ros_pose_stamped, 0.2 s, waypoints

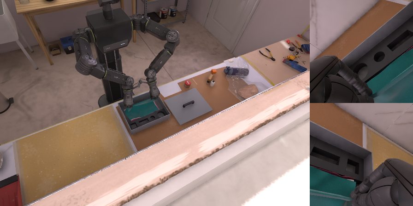R 520 -86 114, -4 6 -100, 88 -46 -6, 0, tips 12 37 105, 19 41 105, 5 36 105, -11 38 102, -24 40 92. L 533 88 113, -7 -4 -100, -100 2 6, 0, tips 14 -30 106, 19 -42 105, 2 -38 106, -11 -38 102, -24 -40 92. Base. Camera 1197 -384 1248, -45 34 -83, 52 85 7
right_pose: {position: {x: 0.5202, y: -0.0856, z: 0.1142}, orientation: {x: -0.856, y: -0.516, z: 0.001, w: 0.034}}
right_gripper: {position: 0.0000}
right_thumb: {thumb_x: 0.0122, thumb_y: 0.0368, thumb_z: 0.1051}
right_index: {index_x: 0.0193, index_y: 0.0413, index_z: 0.1052}
right_middle: {middle_x: 0.0046, middle_y: 0.0362, middle_z: 0.1046}
right_ring: {ring_x: -0.0108, ring_y: 0.0383, ring_z: 0.1021}
right_little: {little_x: -0.0235, little_y: 0.0395, little_z: 0.0918}
left_pose: {position: {x: 0.5328, y: 0.0882, z: 0.1133}, orientation: {x: 0.701, y: -0.712, z: -0.010, w: 0.036}}
left_gripper: {position: 0.0000}
left_thumb: {thumb_x: 0.0142, thumb_y: -0.0301, thumb_z: 0.1056}
left_index: {index_x: 0.0189, index_y: -0.0417, index_z: 0.1054}
left_middle: {middle_x: 0.0025, middle_y: -0.0385, middle_z: 0.1056}
left_ring: {ring_x: -0.0110, ring_y: -0.0380, ring_z: 0.1018}
left_little: {little_x: -0.0235, little_y: -0.0401, little_z: 0.0919}
base: {forward: 0.0000, left: 0.0000, turn_left: 0.000}

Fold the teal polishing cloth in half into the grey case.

right_pose: {position: {x: 0.5341, y: -0.0871, z: 0.1035}, orientation: {x: -0.855, y: -0.516, z: 0.005, w: 0.046}}
right_thumb: {thumb_x: 0.0143, thumb_y: 0.0549, thumb_z: 0.0978}
right_index: {index_x: 0.0165, index_y: 0.0309, index_z: 0.1007}
right_middle: {middle_x: 0.0040, middle_y: 0.0325, middle_z: 0.1025}
right_ring: {ring_x: -0.0108, ring_y: 0.0391, ring_z: 0.1021}
right_little: {little_x: -0.0235, little_y: 0.0402, little_z: 0.0918}
left_pose: {position: {x: 0.5467, y: 0.0875, z: 0.1025}, orientation: {x: 0.701, y: -0.711, z: -0.020, w: 0.046}}
left_thumb: {thumb_x: 0.0146, thumb_y: -0.0513, thumb_z: 0.0977}
left_index: {index_x: 0.0163, index_y: -0.0302, index_z: 0.1006}
left_middle: {middle_x: 0.0044, middle_y: -0.0338, middle_z: 0.1023}
left_ring: {ring_x: -0.0109, ring_y: -0.0383, ring_z: 0.1022}
left_little: {little_x: -0.0234, little_y: -0.0408, little_z: 0.0919}
